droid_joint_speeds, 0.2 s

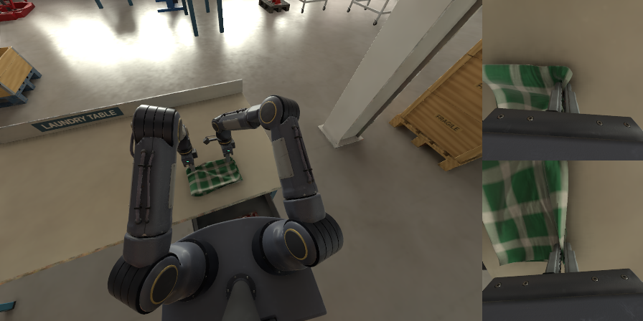R joints -10 69 10 70 -29 63 -60, 518 -40 841, -22 -2 -98, 97 9 -22, 5. L joints -26 67 -38 82 21 54 86, 500 148 839, -21 -2 -98, 97 8 -21, 4. Torso joints 568. Base. Head -12 57. Camera 42 -14 1568, 53 -11 -84, -20 -98 0

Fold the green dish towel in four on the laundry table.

[-0.02, -0.21, 0.02, 0.26, -0.02, -0.12, 0.03, 0.96, -0.12, -0.20, -0.05, 0.23, -0.01, -0.09, 0.02, 1.00, 0.001, 0.000, 0.000, 0.00, 0.00, 0.00]
